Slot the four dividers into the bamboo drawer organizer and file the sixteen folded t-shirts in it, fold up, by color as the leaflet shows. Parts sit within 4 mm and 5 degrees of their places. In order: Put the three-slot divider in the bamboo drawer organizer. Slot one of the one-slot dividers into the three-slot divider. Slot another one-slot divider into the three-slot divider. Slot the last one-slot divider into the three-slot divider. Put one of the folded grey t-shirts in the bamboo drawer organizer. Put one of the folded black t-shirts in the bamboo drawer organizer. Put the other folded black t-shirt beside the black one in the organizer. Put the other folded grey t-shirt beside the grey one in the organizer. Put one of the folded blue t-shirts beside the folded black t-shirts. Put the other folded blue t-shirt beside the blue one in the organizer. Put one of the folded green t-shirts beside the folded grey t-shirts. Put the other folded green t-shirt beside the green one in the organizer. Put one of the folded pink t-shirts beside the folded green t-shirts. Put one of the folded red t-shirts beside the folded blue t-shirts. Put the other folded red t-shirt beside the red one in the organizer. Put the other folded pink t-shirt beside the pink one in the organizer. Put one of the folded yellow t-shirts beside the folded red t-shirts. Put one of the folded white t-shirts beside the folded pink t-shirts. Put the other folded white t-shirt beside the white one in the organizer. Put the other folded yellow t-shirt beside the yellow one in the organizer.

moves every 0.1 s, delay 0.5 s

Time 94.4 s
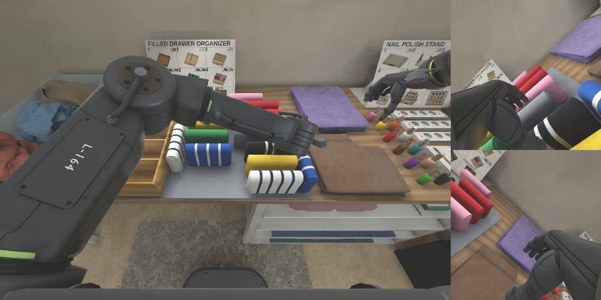C550 R607572348500600500500500600063t512501605i518577606m504577606r490577602l477578590e628540254 L542600347500597526501526404063t513499605i518423605m503423605r490422602l477422591e470541309 E500550

L499522500t500496500i500505500m500505500r500505500
L499512499500499500500t500496500i500505500m500505500r500505500l500502499
Lt500496500i500505500m500505500r500505500l500504500
L499502498t500496500i500505500m500505500r500505500l500504500
Lt500496500i500505500m500505500r500505500l500505500
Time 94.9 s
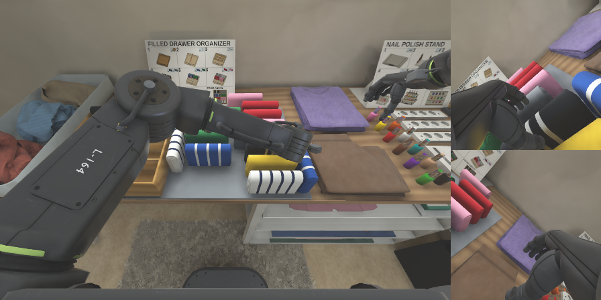C550 R607572348500600500500500600063t512501605i518577606m504577606r490577602l477578590e628540254 L542608347500597526501526403051t513494605i518429605m503430605r490429602l477430593e470546309 E500550

Lt500496500i500505500m500505500r500505500
Lt500495500i500506500m500500499r500505500l500504500
Lt500500499i500503500m500499500r499500500l500505500
Lt500494499m500502499r500501500l500506500
Lt501488498i499504498m500504499
